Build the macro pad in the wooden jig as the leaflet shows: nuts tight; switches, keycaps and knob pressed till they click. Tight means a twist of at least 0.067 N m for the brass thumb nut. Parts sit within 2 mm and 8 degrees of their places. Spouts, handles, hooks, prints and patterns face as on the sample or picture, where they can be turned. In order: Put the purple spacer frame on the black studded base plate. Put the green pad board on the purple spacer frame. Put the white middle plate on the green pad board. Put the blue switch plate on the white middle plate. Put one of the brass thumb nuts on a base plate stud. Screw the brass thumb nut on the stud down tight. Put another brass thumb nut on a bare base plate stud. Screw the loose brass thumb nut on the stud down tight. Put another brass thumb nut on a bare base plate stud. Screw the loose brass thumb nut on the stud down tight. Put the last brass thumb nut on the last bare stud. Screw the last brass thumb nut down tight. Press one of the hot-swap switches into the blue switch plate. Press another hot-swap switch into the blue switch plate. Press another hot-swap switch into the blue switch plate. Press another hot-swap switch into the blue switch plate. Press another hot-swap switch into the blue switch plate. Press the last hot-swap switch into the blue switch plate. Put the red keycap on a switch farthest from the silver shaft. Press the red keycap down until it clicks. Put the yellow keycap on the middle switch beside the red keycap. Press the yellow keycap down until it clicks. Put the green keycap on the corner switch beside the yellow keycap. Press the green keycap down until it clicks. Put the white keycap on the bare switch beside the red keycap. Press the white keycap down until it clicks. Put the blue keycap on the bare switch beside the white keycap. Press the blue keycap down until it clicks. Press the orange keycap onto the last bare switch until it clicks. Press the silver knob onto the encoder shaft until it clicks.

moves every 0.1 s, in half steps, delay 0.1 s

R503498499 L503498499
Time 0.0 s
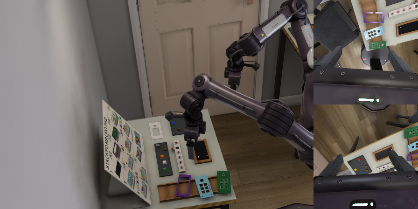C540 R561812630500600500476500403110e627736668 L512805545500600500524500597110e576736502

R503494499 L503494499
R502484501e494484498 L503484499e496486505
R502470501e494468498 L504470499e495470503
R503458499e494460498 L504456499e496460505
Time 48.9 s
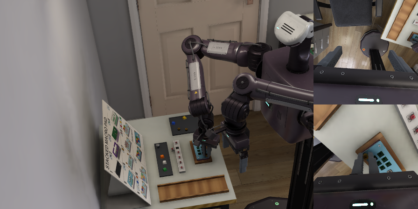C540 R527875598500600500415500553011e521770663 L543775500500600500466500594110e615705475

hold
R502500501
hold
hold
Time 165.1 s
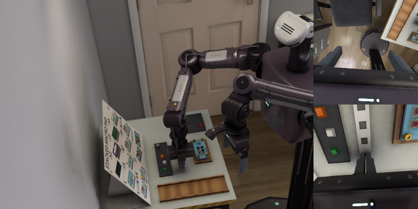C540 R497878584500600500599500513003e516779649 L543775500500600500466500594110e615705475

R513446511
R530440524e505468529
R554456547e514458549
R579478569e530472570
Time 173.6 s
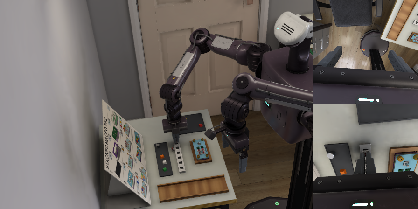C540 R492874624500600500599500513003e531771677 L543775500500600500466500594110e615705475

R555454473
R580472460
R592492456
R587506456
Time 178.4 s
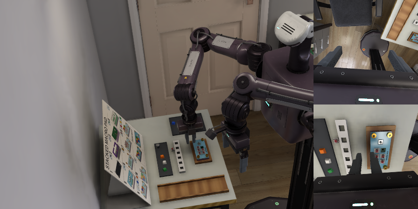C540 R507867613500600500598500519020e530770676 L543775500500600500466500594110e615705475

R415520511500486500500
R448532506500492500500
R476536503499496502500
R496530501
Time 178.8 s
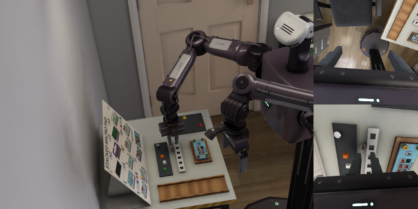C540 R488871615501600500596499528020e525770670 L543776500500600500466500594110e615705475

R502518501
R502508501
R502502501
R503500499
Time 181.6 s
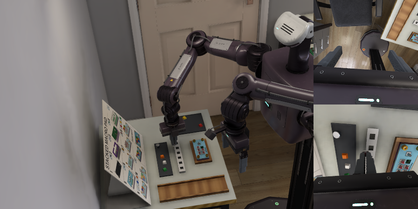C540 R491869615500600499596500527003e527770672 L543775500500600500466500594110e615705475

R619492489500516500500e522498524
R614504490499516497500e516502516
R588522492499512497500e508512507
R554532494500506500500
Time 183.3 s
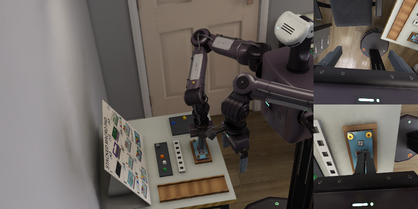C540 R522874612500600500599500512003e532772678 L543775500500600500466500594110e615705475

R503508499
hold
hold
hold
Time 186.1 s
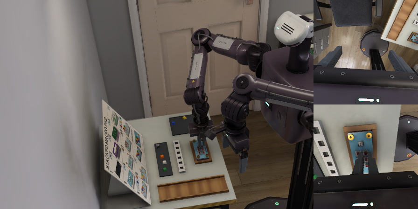C540 R522872613500600499599500513009e533772680 L543775500500600500466500594110e615705475

R509476604488480498500
R511494619487478496500
R508506620485476495500
R505514611487476496500
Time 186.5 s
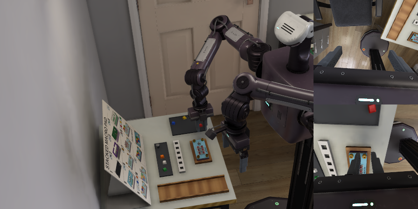C540 R523866630502600492597500525024e558766696 L543775500500600500466500594110e615705475

R505534577492484498500e543498511 Le496500501
R504548541496492499500
R501540515
R505524504500498500500
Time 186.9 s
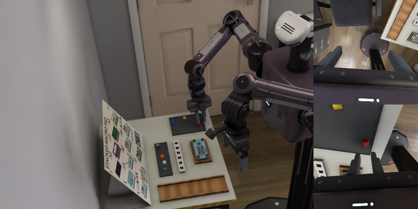C540 R524874652507598484592500538024e570765700 L543775500500600500466500594110e615705475

R504510501
hold
R503498499
hold
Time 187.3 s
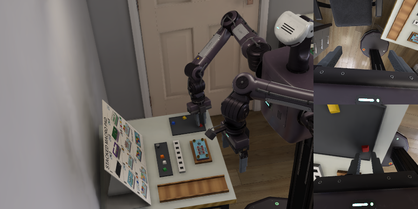C540 R524877653507598484592500539024e568765700 L543775500500600500466500594110e615705475

hold
R501502498
R503508499500502500500
R503512499
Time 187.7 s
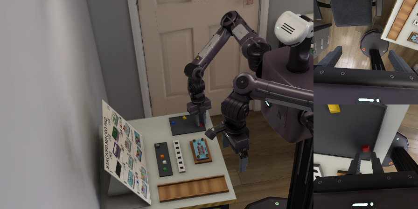C540 R524878652507598484592500539024e568765699 L543775500500600500466500594110e615705475

R503512499
R502510501
R502506501
R503502499
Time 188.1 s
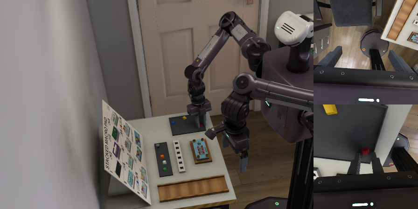C540 R524881653507598484592500538024e566765699 L543775500500600500466500594110e615705475

hold
hold
R503498499500500500497
hold
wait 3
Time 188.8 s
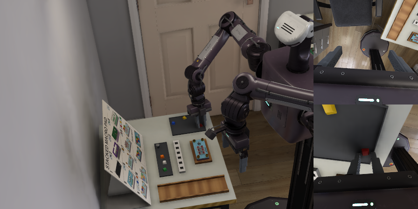C540 R524881652507598484592500538022e566765699 L543775500500600500466500594110e615705475

R501498498502500501497
hold
R503498499500500500497
hold
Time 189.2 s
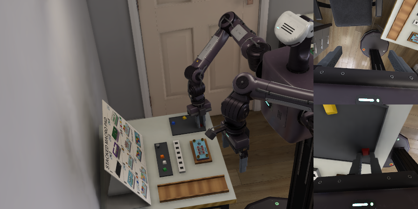C540 R524881652507599484592500538015e565765699 L543775500500600500466500594110e615705475

hold
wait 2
R503496499
R503492499
R501488498
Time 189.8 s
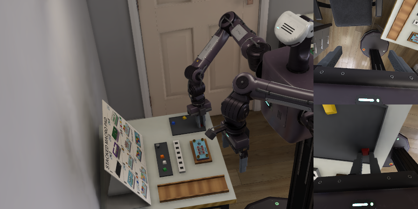C540 R524880652507598484592500538015e566765699 L543775500500600500466500594110e615705475

R501484498
R503468497
R501454490
R498448460500506500500
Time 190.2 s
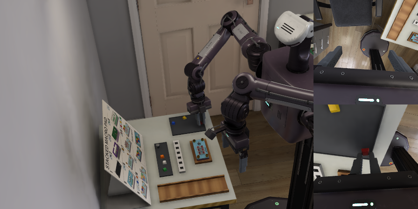C540 R524875652507598484592500538015e568765699 L543775500500600500466500594110e615705475

R494454427500512500500
R491472403500514500500
R491490390500516500500
R490500386500516500500
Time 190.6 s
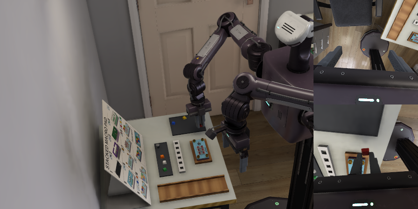C540 R522867635505598483595500530015e563765698 L543775500500600500466500594110e615705475

R490500388500516500500
R493498391500516500500e405512442
R494500400499516502500e414508439
R494508420499514502500
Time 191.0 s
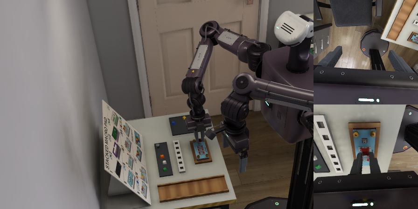C540 R520868610503599483598500518015e542769688 L543775500500600500466500594110e615705475

R497516444500508500500
R498518472498504499500
R500514494
R503508503
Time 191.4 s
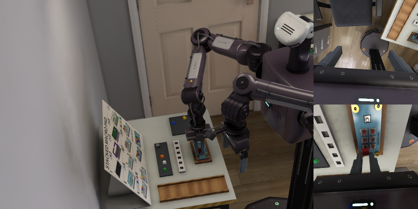C540 R519871600502598483599500512015e532771678 L543776500500600500466500594110e615705475

R504502501
hold
hold
R501502498
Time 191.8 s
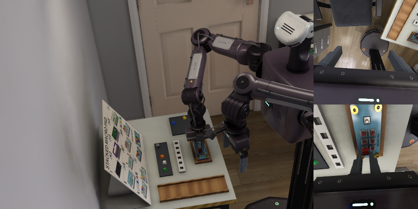C540 R519872600502598482599500512015e532772678 L543775500500600500466500594110e615705475

R501506498
R502506501
R502504501
R502502501
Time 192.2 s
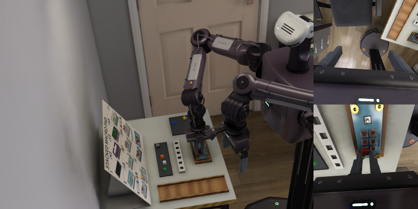C540 R519873600502598482599500512015e532772678 L543775500500600500466500594110e615705475

R504502499
hold
R502500501
R500500500
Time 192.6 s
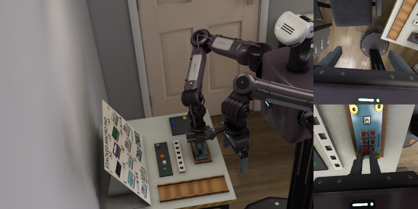C540 R519874600502598482599500512015e531772677 L543775500500600500466500594110e615705475

R500502500
hold
hold
hold
R504496501
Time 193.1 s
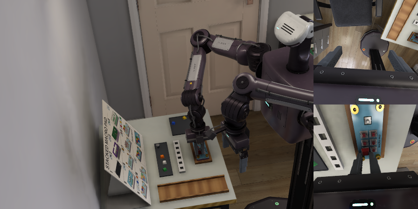C540 R519874600502598482599500512015e531773677 L543775500500600500466500594110e615705475

R504494501
hold
R503498499
hold
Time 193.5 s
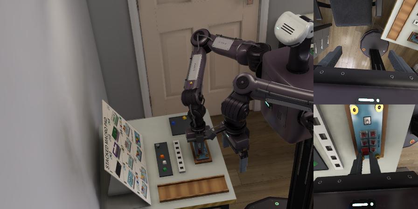C540 R519874600502598482599500512015e532772678 L543775500500600500466500594110e615705475

R501500498
hold
R502500501502500501497
R502500501
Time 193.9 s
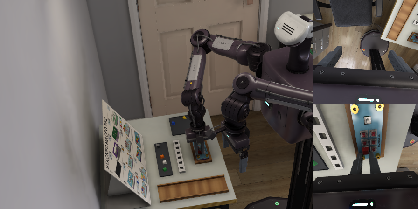C540 R519874600502598483599500512015e531772677 L543775500500600500466500594110e615705475

R502502501500500500500
hold
hold
R502498501500500500505
hold
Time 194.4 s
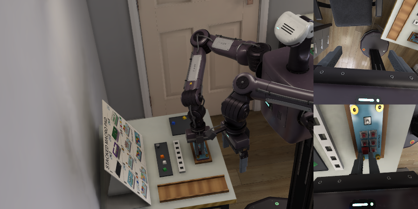C540 R519874600502598483599500512012e531773677 L543775500500600500466500594110e615705475

hold
hold
hold
R503494499
R503488499
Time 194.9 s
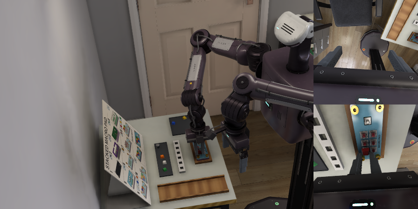C540 R519874600502598483599500512017e531773677 L543775500500600500466500594110e615705475

R494490500
R484494499
R484500497
R494506498
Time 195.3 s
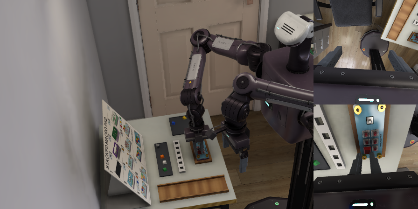C540 R517873600502598483599500512017e531772677 L543775500500600500466500594110e615705475

R500508500
R502508501
R503508499
R504510499
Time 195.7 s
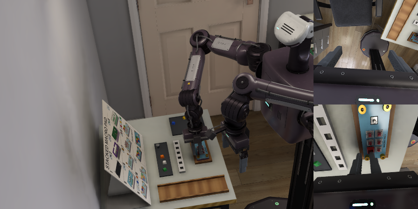C540 R516874600502598483599500512017e531773676 L543775500500600500466500594110e615705475

R504512501
R504516501
R504518501
hold
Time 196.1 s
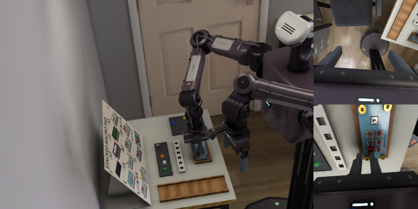C540 R516874600502598483599500512017e530773676 L543775500500600500466500594110e615705475

hold
hold
R504502501
R503486503499502502507
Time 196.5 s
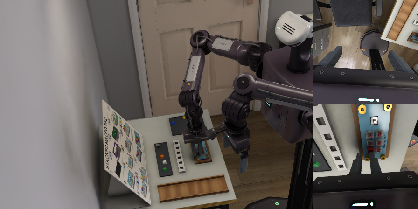C540 R516875600503599483599500513017e530773676 L543775500500600500466500594110e615705475

R500466515499508502500
R496454532500516500500
R491466567500534500500
R484482598500550500500
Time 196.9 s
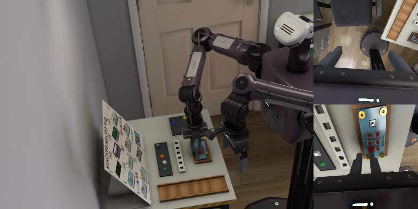C540 R515869603501599483600500506017e534771680 L543776500500600500466500594110e615705475

R481494613500558500500
R478498617500560500500
R476500616499562502500
R476500616499562502500
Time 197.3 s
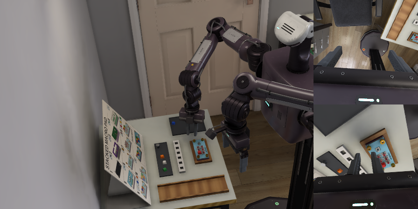C540 R510866627494598484593500464024e553767694 L543775501500600500466500594110e615705475

R478498615500560500500
R479498613500560500500e554496515 Le496500501
R479508611502558501500e541502511
R481518601502552501500
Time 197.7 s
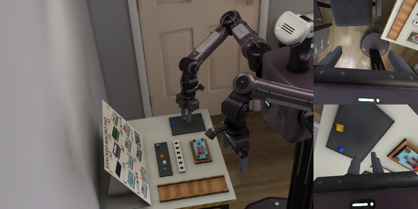C540 R505867653487598488566500425024e569765700 L543775500500600500466500594110e615705475

R488534570500536500500
R495544534500518500500
R501538511502508501500
R502522501
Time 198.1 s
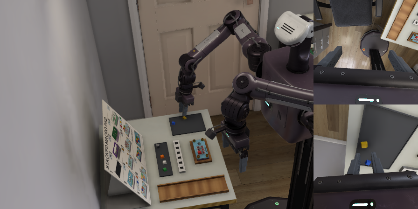C540 R502874670485598492543499410024e570765700 L543775501500600500466500594110e615706475

R503508499
hold
R503498499
hold
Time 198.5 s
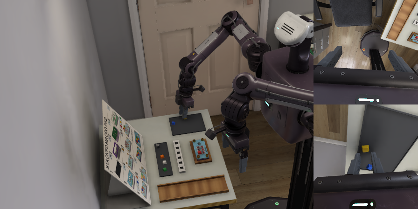C540 R501877670484598493542500409024e568765700 L543775500500600500466500594110e615706475

hold
R501502498
R501506498
R501512498
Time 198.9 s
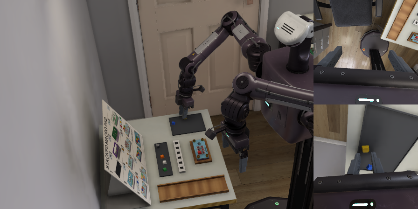C540 R501878670484598493542500409024e568765699 L543775500500600500466500594110e615706475

R503514499
R503510499
R504506501
hold
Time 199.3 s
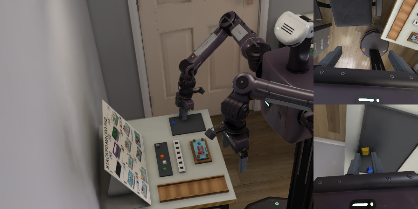C540 R501881670484598493542500409024e566765699 L543775500500600500466500594110e615706475

hold
R501498498500500500497
hold
hold
R503498499500500500497
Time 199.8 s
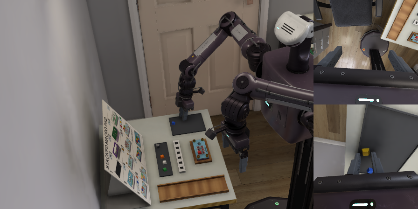C540 R501881670484599493542500409024e566765699 L543775500500600500466500594110e615706475

hold
R503498499500500500497
hold
hold
